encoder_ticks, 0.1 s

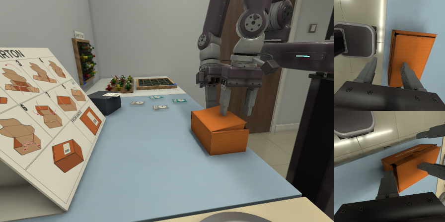R joints -17 23 52 90 85 22 -61, 389 -2 71, 8 41 -91, 6 91 42, 0. L joints -18 38 11 126 -8 2 -69, 357 92 87, 6 -1 -100, 99 -9 6, 60. Torso joints 712. Base. Camera 629 530 258, -16 -93 -34, -99 17 -2
1855,2308,2645,3076,3016,2296,1355,0,1842,2485,2173,3479,1959,2067,1261,60,712,0,0,2048

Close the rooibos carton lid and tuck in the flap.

1851,2314,2650,3069,3022,2288,1353,0,1839,2440,2304,3394,1910,2067,1312,60,711,0,0,2048
